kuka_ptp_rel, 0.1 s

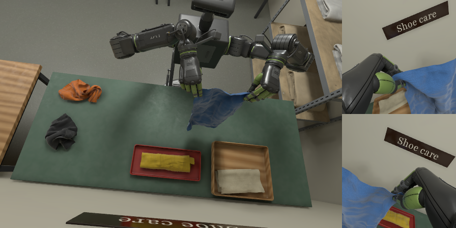R joints 120 32 -67 103 71 -87 76, 476 -41 454, 39 33 -86, 91 -1 41, 0, tips 16 42 124, 25 49 125, 6 45 124, -10 43 56, -22 42 51. L joints 126 52 -73 107 82 -77 64, 469 154 459, 40 -35 -85, -90 0 -43, 0, tips 16 -41 125, 25 -51 126, 6 -45 124, -10 -43 56, -22 -42 51. Torso joints 379. Base. Camera 769 -161 1005, -34 4 -94, -9 99 8

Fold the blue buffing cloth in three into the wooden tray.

R: PTP_REL {A1 -0.02, A2 0.08, A3 0.03, A4 0.05, A5 0.02, A6 0.01, A7 -0.02}
L: PTP_REL {A1 0.02, A2 -0.08, A3 -0.01, A4 -0.01, A5 -0.03, A6 -0.03, A7 0.05}
SET_base({forward 0.8, left 27.6, turn_left 0.01})
